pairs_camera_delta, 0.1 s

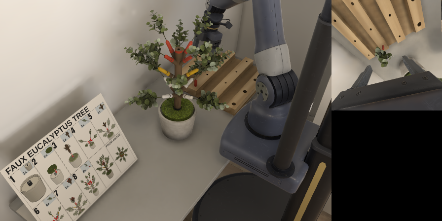R 154 -231 1600, -18 80 58, 62 55 -56, 89. Base. Camera 1173, -1 -71 -71

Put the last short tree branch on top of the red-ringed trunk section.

position x=-1 y=+6 z=+4 | base forward=+0 left=+0 turn_left=+0.0
